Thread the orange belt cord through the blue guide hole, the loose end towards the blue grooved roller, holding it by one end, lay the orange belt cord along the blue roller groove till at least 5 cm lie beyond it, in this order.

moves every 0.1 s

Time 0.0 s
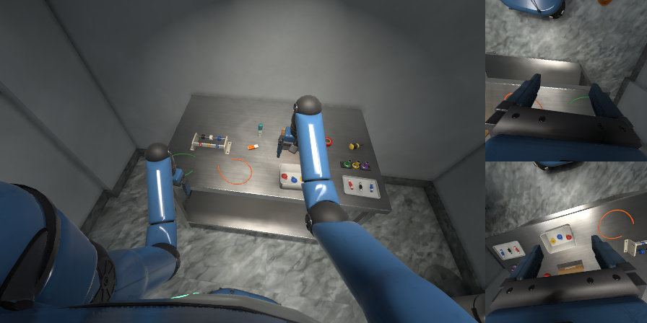C553 R546660373500600500403500522094e550626297 L431692355500600500403500522094e445652278

hold
B501502498
B505507494
B510514489
B514521483
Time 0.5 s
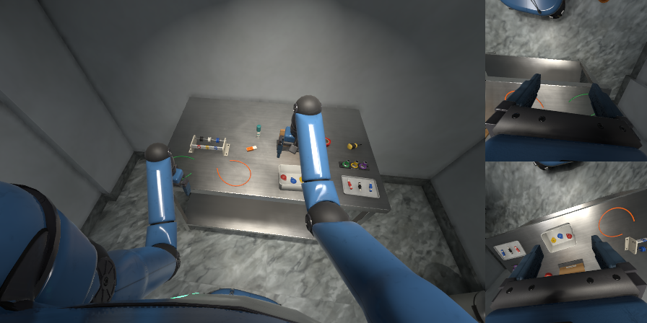C553 R545660373500600500403500522094e549627298 L430691355500600500403500522094e444653278

B518527478
R497501503 B523532474
B527537470
L500500501 B529541465
B531544463
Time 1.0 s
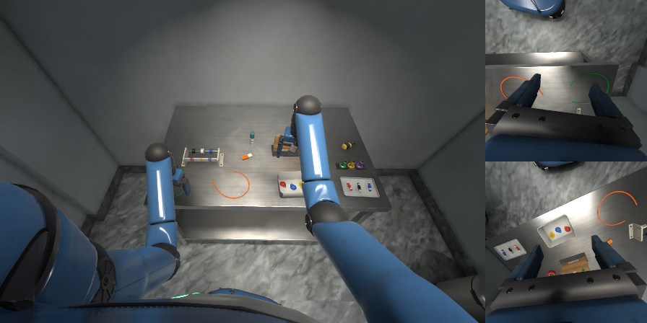C553 R546660373500600500403500522094e550627297 L431692355500600500403500522094e445652279

B533546461
B535547460
B535547460
B534547461
B532545462
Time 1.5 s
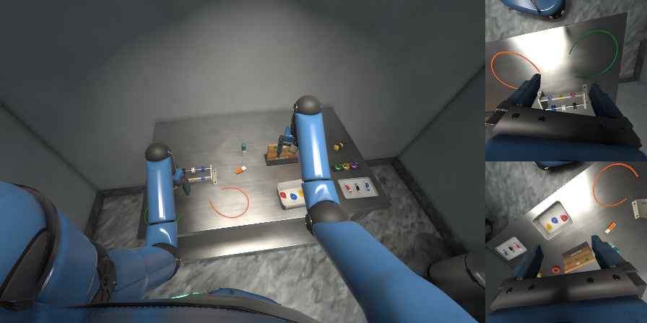C553 R546660373500600500403500522094e551626297 L431692355500600500403500522094e445652278

B530542464
B527539468
B524534472
B520529476
B516523481
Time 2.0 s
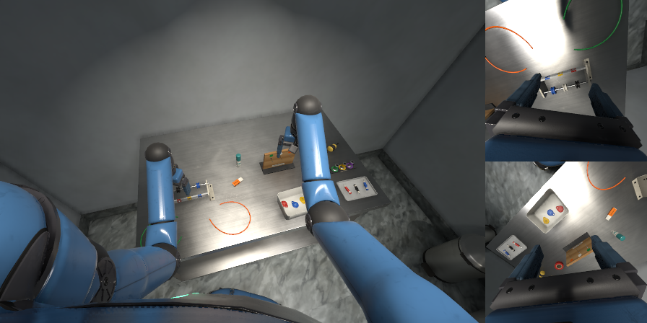C553 R546660372500600500403500522094e551626296 L431692354500600500403500522094e446652276

B511517486
B507510492
hold
hold
L507501494500508500460 B500500500
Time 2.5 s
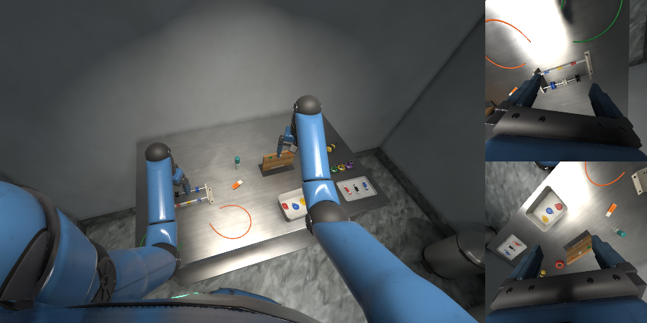C553 R546660373500600500403500522094e550626297 L431692354500600500403500524094e445652278

L513506490500516500460
L517510488500521500460
L520512486500526500500
L524514483500532500460
L529515479500537500464
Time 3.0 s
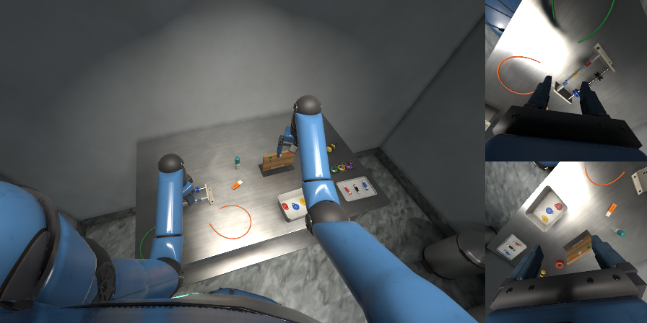C553 R546660372500600500403500522094e550626296 L443698346500600500427500568054e448655269

L533518475499542501500
L535520474499546502500
L535524475500547502500
L533526476500547502500
L529528479499544503500
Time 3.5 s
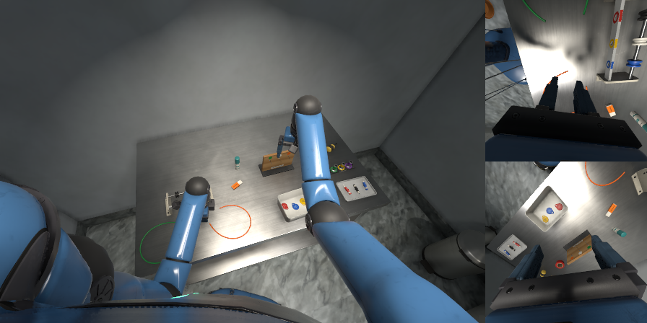C553 R546660373500600500403500522094e550626297 L461711333495600501505499600032e449656255

L524528483500540504500
L517527487501534504500
L511525491502528503500
L507522495502523503500
L503518497502518503500
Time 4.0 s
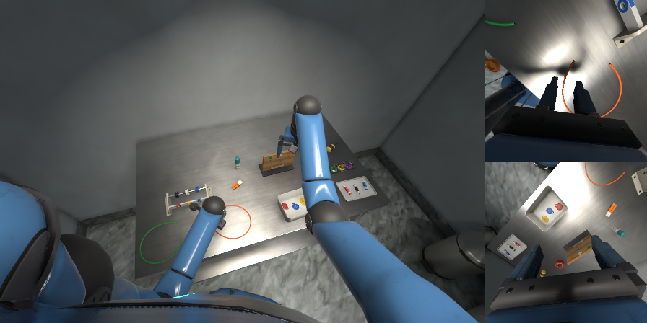C553 R546660373500600500403500522094e550626297 L468725328489599507558500581032e447656250

L501510499502510501500
hold
hold
hold
L502512498496500496490
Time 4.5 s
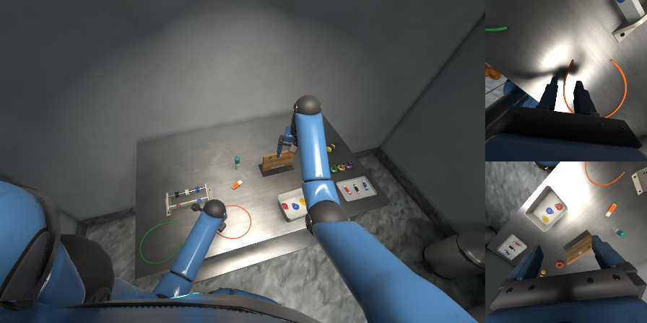C553 R546660373500600500403500522094e550626297 L469727328490599509563500578032e447656248

L503524497493501492500
L502522498494501492500
L501515500496500494500
L500509500
L500505499499500499500
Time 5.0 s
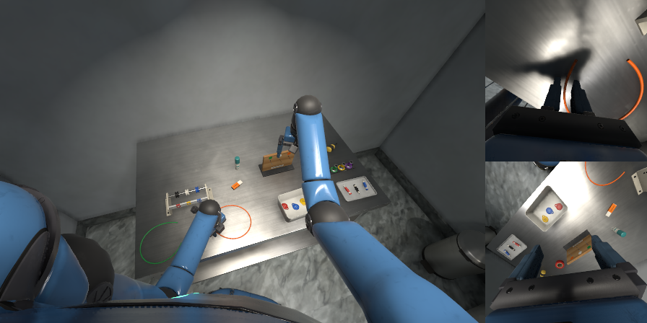C553 R546660373500600500403500522094e550626297 L469736327500600500563500578022e449656252

hold
hold
L500500500500500500478
hold
hold
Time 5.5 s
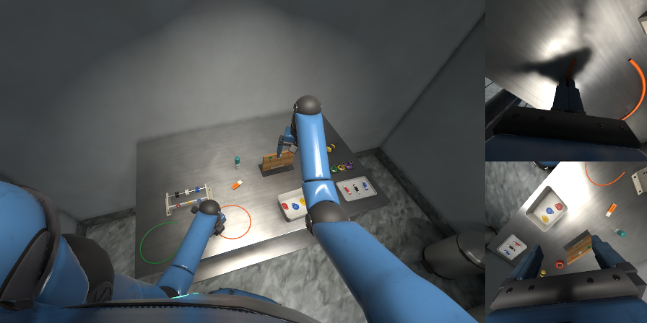C553 R546660373500600500403500522094e550626297 L469737327501600500563500577004e449656253

hold
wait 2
L499494500500502501500
L497489500500505501500
L494485502500508501500
L490482506500509500500
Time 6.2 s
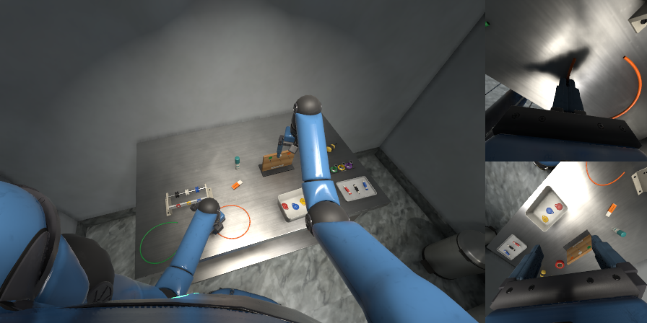C553 R546660373500600500403500522094e550626297 L468733327500600500568500573004e448656252

L485483513500512500500
L481485519500514500500
L479489523500514500500
L479493525500514501500
L482496523500512501500
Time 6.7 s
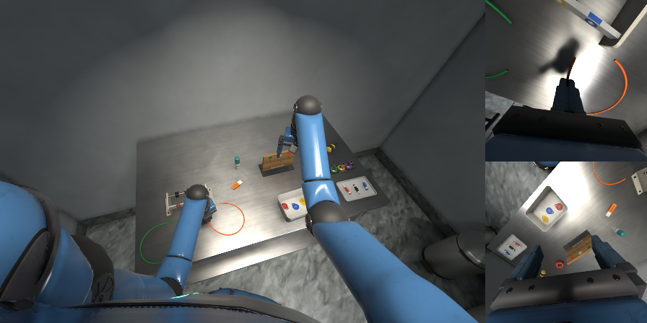C553 R546660373500600500403500522094e550626297 L458726338500600500584500554004e450656259

L486498519500510500500
L490500515500508500500
L493500511500506500500
L496499506
L499499502501501500500
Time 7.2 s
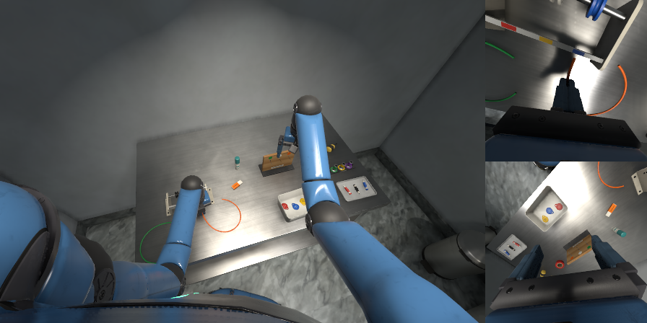C553 R546660373500600500403500522094e550626297 L453725345500600500591500542004e450655266

hold
hold
hold
L499500501500501500500
L498501503500503500500
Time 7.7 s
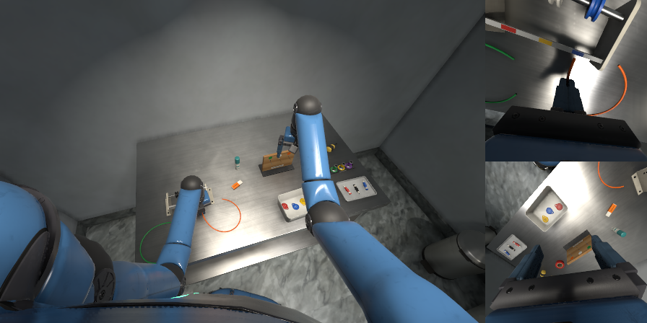C553 R546660373500600500403500522094e550626297 L453725346500600500591500541004e449655266

L498501504
L498500505
L498499506500501500500
L498499507500502500500
L497500509500503500500
